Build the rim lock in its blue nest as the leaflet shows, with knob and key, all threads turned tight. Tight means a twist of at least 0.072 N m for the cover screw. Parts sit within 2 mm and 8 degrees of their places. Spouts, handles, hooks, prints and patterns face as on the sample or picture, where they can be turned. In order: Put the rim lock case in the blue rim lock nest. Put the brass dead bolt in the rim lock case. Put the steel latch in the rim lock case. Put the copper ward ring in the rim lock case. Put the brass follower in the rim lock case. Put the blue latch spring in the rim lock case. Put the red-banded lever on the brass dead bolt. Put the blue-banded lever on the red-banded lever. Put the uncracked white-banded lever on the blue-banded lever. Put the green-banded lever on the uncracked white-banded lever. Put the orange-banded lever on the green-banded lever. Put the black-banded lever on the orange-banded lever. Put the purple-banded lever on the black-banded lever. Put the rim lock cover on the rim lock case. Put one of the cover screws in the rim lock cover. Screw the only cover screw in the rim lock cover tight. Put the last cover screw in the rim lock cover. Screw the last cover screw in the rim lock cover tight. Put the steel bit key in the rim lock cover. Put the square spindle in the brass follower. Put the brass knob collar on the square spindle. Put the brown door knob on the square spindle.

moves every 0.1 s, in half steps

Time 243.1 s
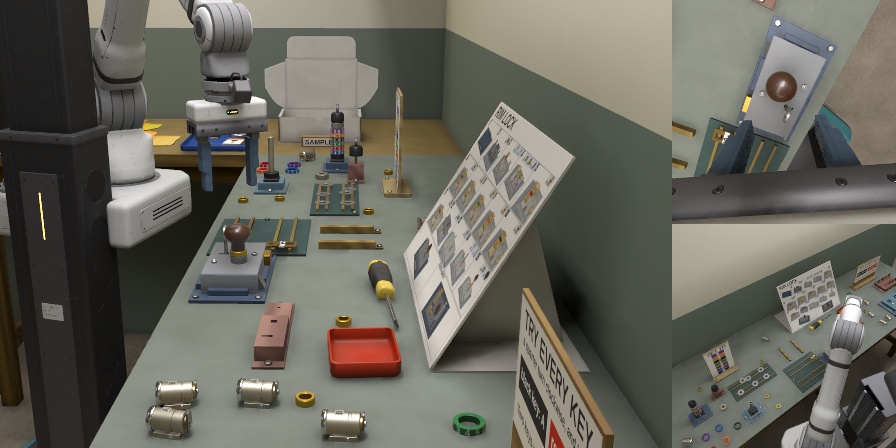C516 R461569548500600499411500454060e417473619

R465460559
R471474547
R481482531
R491492515
hold
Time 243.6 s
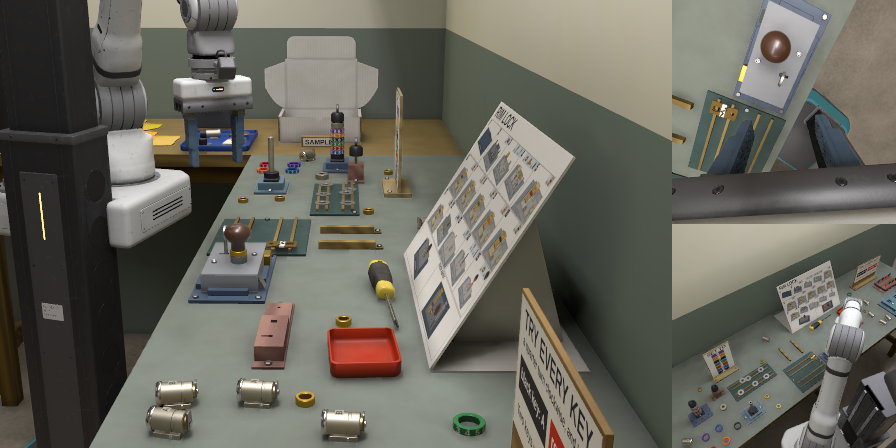C516 R455564557500600500411500454060e410466629

hold
hold
hold
hold
hold
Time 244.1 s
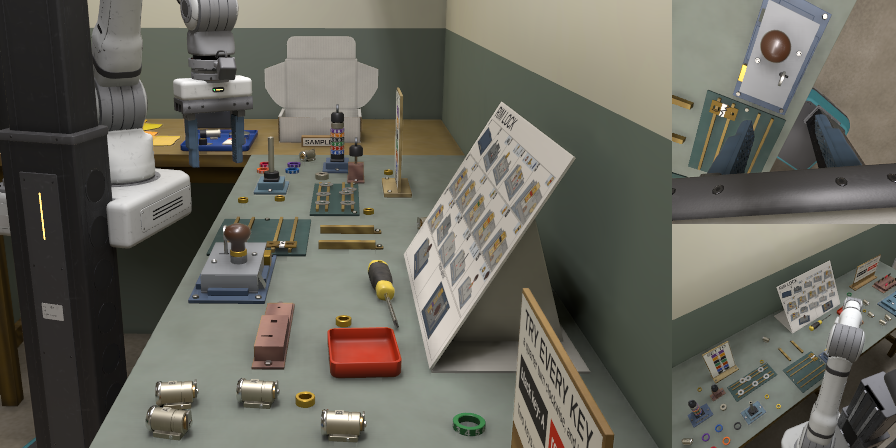C516 R455564557500600500411500454060e410466629

hold
hold
